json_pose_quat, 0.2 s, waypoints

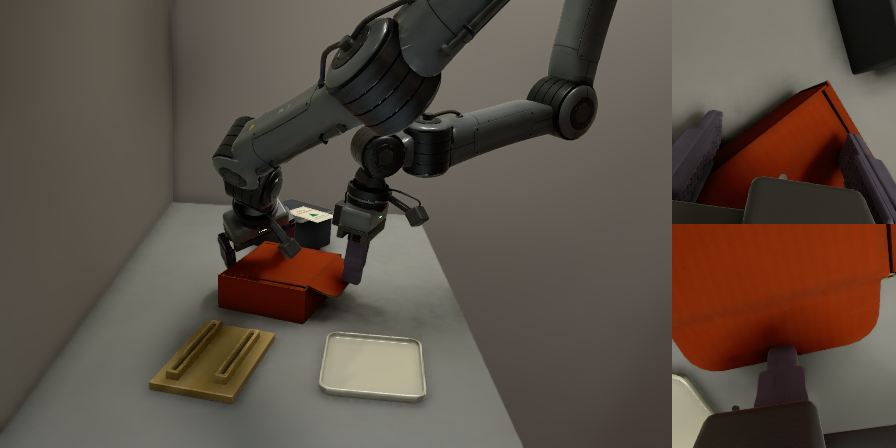R 346 9 60, 12 0 -99, -5 -100 0, 0. L 521 -14 60, 21 -60 -77, -69 -65 32, 94. Base. Camera 71 1015 475, 28 -91 -30, -95 -31 6
{"right": {"position": [0.346, 0.009, 0.060], "rotation": [0.000, -0.998, 0.025, -0.061], "gripper": 0.000}, "left": {"position": [0.521, -0.014, 0.060], "rotation": [0.261, 0.883, -0.324, 0.215], "gripper": 0.094}, "base": [0.000, 0.000, 0.000]}

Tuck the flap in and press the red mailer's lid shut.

{"right": {"position": [0.341, 0.010, 0.043], "rotation": [0.000, -0.998, 0.023, -0.054]}, "left": {"position": [0.522, -0.012, 0.056], "rotation": [0.255, 0.885, -0.323, 0.217]}}
